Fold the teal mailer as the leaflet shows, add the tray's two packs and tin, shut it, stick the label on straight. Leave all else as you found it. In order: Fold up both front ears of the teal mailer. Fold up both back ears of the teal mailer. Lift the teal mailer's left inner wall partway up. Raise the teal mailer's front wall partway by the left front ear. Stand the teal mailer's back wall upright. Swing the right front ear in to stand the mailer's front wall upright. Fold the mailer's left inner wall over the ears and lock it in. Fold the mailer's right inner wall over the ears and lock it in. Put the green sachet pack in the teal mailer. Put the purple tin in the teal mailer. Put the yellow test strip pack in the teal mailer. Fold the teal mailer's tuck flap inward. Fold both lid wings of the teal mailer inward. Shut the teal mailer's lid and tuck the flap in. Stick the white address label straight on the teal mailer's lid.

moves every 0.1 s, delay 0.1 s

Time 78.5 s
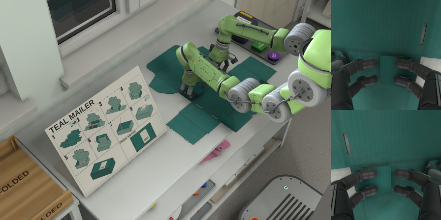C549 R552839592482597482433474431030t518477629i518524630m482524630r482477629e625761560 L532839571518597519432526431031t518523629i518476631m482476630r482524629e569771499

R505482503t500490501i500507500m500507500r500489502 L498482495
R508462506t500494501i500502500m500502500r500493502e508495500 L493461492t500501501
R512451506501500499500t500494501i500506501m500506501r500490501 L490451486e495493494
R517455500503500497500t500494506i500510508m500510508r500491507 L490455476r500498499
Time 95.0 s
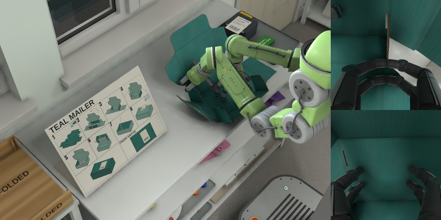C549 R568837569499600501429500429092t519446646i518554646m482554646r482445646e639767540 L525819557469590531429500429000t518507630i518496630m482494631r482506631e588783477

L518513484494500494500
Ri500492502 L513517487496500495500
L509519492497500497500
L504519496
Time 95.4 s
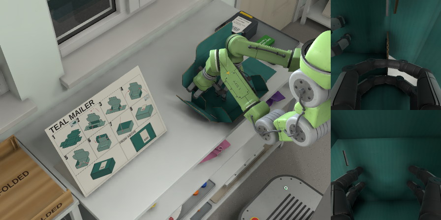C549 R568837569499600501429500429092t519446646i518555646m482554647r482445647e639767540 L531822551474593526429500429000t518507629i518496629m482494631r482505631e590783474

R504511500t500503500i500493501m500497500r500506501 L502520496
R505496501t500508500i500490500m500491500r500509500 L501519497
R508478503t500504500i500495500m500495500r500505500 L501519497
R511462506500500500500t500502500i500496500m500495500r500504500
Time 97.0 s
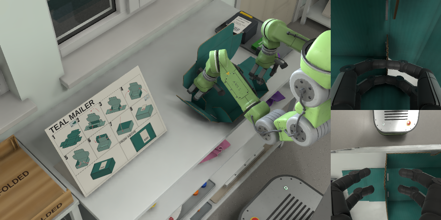C549 R600818568500600500430500429049t518465635i518530631m482530631r482470631e666763530 L532823551475594524429500429000t518506626i518494628m482494631r482505631e590783475

Rt500504496i500495500m500495500r500505500
Rt500504498i500495500m500495500r500505500
Rt500504499i500495500m500495500r500505500
R498500501i500495500m500495500r500505500
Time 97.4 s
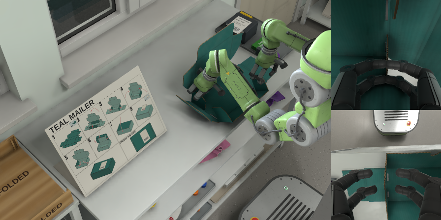C549 R600818568500600500430500429038t518470631i518524631m482524631r482476631e666763530 L532823551475594524429500429000t518506626i518494628m482494631r482505631e590783475

Rt500506500i500495500m500495500r500505500
Rt500506500i500495500m500495500r500505500
Rt500505500i500495500m500495500r500505500
Rt500505500i500495500m500495500r500505500
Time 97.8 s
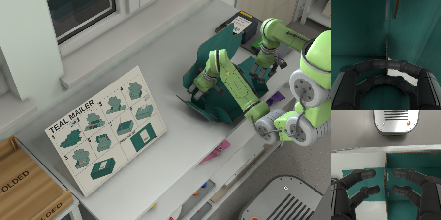C549 R599818568500600500430500429026t518476631i518518631m482518631r482482631e666762530 L532823551475594524429500429000t518506626i518494628m482494631r482505631e590783475

Rt500504500i500495500m500495500r500505500
Rt500505500i500495500m500495500r500505500
Rt500505500i500495500m500495500r500505500
Rt500505500i500495500m500495500r500505500
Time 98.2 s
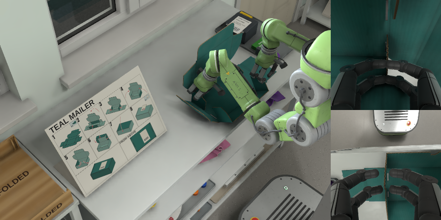C549 R599818568500600500430500429014t518482631i518513631m482512631r482488631e666762530 L532823551475594524429500429000t518506626i518494628m482494631r482505631e590783475

Rt500505500i500495500m500495500r500506500
Rt500505500i500494500m500495500r500506500
Rt500505500m500495500
R497502502t500505500
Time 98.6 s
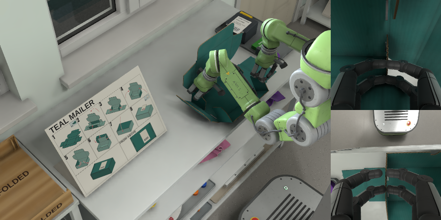C549 R599818568500600500430500429001t518488631i518506631m482507631r482493632e666762530 L532823551475594524429500429000t518506626i518494628m482494631r482505631e590783475

R495504504t500505500m500499499r500501499
R493505506t500505500e493507505 Le504504494
R492506508t500501499i500497498m500496498r500505497e491508505
R490504509t500500498i500495497m500495497r500506497e490505506 Le504505494
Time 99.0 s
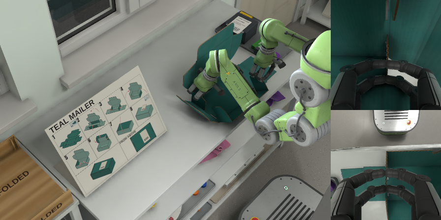C549 R598819570500600500430500429000t518493632i518506632m482507631r482493632e663765532 L532823551475594524429500429000t518506626i518494628m482494631r482505631e590783475

R488501510t500501498m500494497e488501507
R486501512e486501509 Le504503494
R484503514
R483505516m500495498
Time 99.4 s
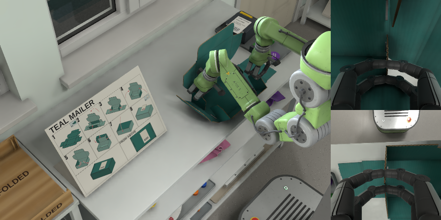C549 R593820575500600500430500429000t518492630i518504630m482506631r482494631e657765536 L532823551475594524429500429000t518506626i518494628m482494631r482505631e590783475

R483507516t500505498i500494497m500492496r500508496
R483509515t500506497i500493496m500490495r500510494
R484511514t500505497i500493497m500491495r500509495
R487513511m500491495
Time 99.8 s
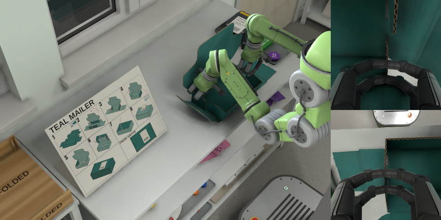C549 R586823581500600500430500429000t518492630i518504629m482506631r482494631e649765541 L532823551475594524429500429000t518506626i518494628m482494631r482505631e590783475

R492513506t500505497i500492496m500490494r500510494
R495514501
R497515498 Lt500496501
R498516497i500492497 L502512497500500499500t500497501i500507498m500508495r500493495
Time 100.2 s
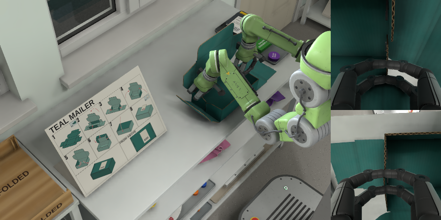C549 R582825584500600501429500429000t518492630i518503629m482505630r482494629e647766543 L532823551475594524429500429000t518506626i518495628m482494631r482505631e590783475

L502502497t500499503i500503500m500504497r500497497
L503489492498500495500t500507503i500493502m500493499r500507499
L507477483494500489500t500508503i500491502m500492500r500508500
L504472474493500487500t500505501i500493501
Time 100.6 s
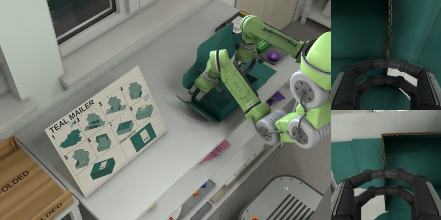C549 R581825583499600502429500429000t518492630i518503629m482506629r482495628e647766542 L534820547481596521429502429002t518510630i518492630m482491630r482509630e589781475

Rm500490497 L494472468496501488500t500504501i500494501m500494501r500506501
L481474464499501490500t500504500i500495500m500495500r500505500
L471478463502500492500t500503500i500497500m500497500r500503500
L465485463504500493500t500503500i500496500m500496500r500504500e482491493
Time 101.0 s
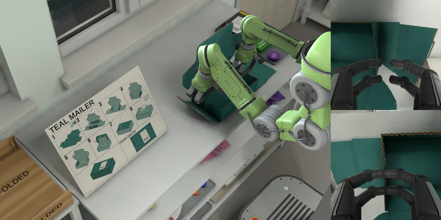C549 R581825583498600502429500429000t518492630i518503629m482506629r482495628e647766542 L530808532497598518429510430016t518516631i518484631m482484631r482516631e584774472

L462494463505500493500i500499500m500498500r500502500
L464508467505500494500t500505500i500495500m500495500r500504500
L469523472506500494500r500504500
L479524481504500495500r500503500
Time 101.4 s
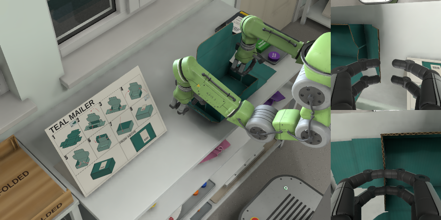C549 R581825583498600502429500429000t518492630i518503629m482506629r482495628e647766542 L515808516507596527431524432024t518520631i518480631m482480631r482520631e576773468

L490512493
L498503500500499501500
hold
L500501503
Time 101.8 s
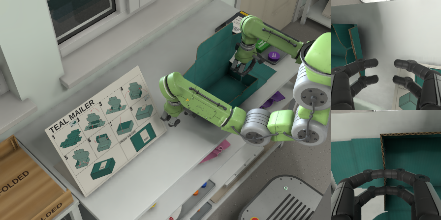C549 R581825583498600502429500429000t518492630i518503629m482506629r482495628e647767542 L512812512509595530432528432028t518522631i518478631m482478631r482522631e575774467

hold
hold
L500513503500500499500r500501500
L502528506501500498500r500500499
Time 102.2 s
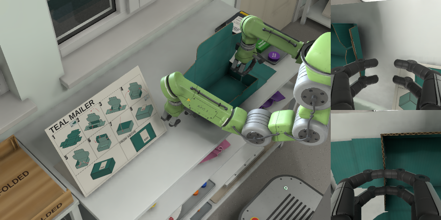C549 R581825583498600502429500429000t518492630i518503629m482506629r482495628e647766542 L511813512509595530432528432028t518522631i518478631m482478631r482522631e575775468

L507525512503500496500t500503500i500497500m500497500r500503500
L514512518506500494500t500501500i500499500m500499500r500501500
L518502521508500493500t500506500i500494500m500494500r500506500
L519498521508500492500t501500500i500499500m500499500r500501500
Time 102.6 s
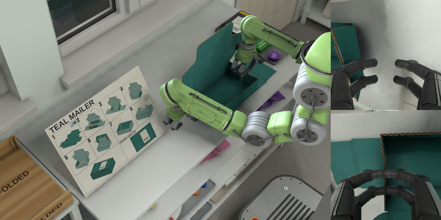C549 R581825583499600502429500429000t518492630i518503629m482506629r482495628e647767542 L516821518516592536435537434032t518524631i518476631m482476631r482524631e576778467

L518497520508500492500t500505500i500494499m500495500r500505500
L516497518508500492500t500499500i500499500m500500499r500499500
L514498517509500491500t500505500i500494500m500495500r500505500
L514499517509500491500t500503502i500500499m500500499r500501500
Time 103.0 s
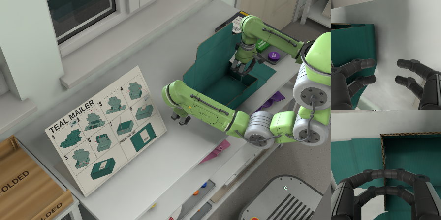C549 R581825583498600502429500429000t518492630i518503629m482506629r482495628e647766542 L524819526527584547440552440039t518527631i518472631m482473631r482527631e577777467

L515500517508500492500t500505501i500495501m500495501r500506501
L515500517508500492500t500504503i500495504m500497503r500503503
L517502519507500493500t500503501i500492504m500494503r500505503
L520504521505500494500t500504504i500492506m500495504r500505504
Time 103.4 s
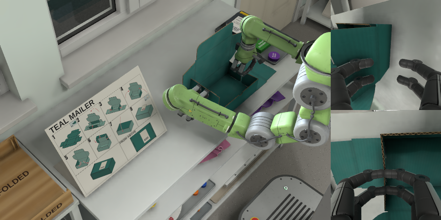C549 R581825583498600502429500429000t518492630i518503629m482506629r482495628e647766542 L531818533536574557447567447050t518533633i518467633m482468633r482532633e579778467

L521508523502500498500t500504505i500489509m500493508r500507508
L521512524498500503500t500504507i500492507m500496505r500504505
L518514521492500507500t500502503i500492506m500498503r500502503
L513513516488500511500t500500499i500498501m500502498r500498498
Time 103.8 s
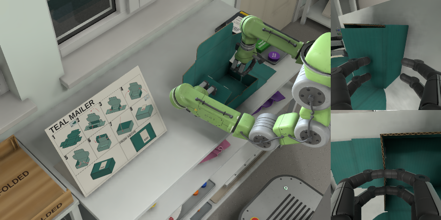C549 R581825583499600502429500429000t518492630i518503629m482506629r482495628e647766542 L540822542537574557447567447064t518538640i518458641m482461639r482539639e584780468

L508510511487499514500t500499497i500502499
L505509507488498515500t500498497i500502500r500499499
L502510505490498516500t500497498i500504501m500501500r500499500
L501511504492497517500t500495499i500511500m500507499r500493499
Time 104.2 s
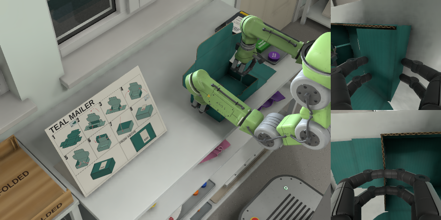C549 R581825583498600502429500429000t518492630i518503629m482506629r482495628e647766542 L543826545519588543437544436063t518536637i518457641m482463637r482537638e589782469

L500510503494497516500
L500508502497498514500
L499507502499498512500i500505499m500502500
L499507501499498512500i500502499r500499500
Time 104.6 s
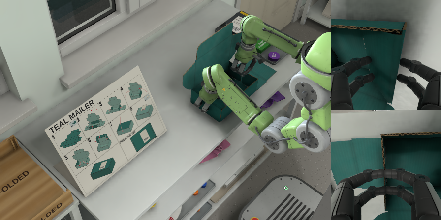C549 R581825583498600502429500429000t518492630i518503629m482506629r482495628e647766542 L543829545497593537431525432051t518532636i518465641m482470637r482531637e595784465

L499507501499498511500t500498499r500499499
L499506500500498510500t500499499i500503499m500501499
L498505499501499510500i500504499
L498505499502499510500t500500499i500504498m500501498r500499499
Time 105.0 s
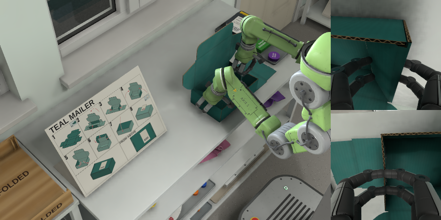C549 R581825583498600502429500429000t518492630i518503629m482506629r482495628e647766542 L543831545481591536430513430049t518531635i518466640m482471636r482530636e600786460

L498505498502499509500r500499499
L498504498502499508500r500499499
L497504497502499507500t500499499i500503499m500500499r500500499
L497504497502500507500i500503498r500500498
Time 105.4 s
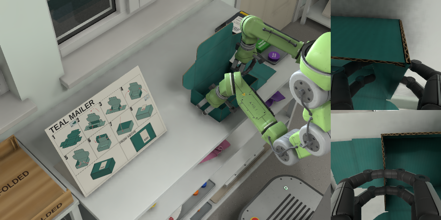C549 R581825584498600502429500429000t518492630i518503629m482506629r482495628e647766542 L542832543469587539430507429048t518531634i518467639m482471635r482528635e604787455

L498503498501500506500t500499498m500501498
L498503499500500504500i500503498r500499498
L498502499500500503500i500503498m500501498
Lt500496497i500507494m500503496r500496496
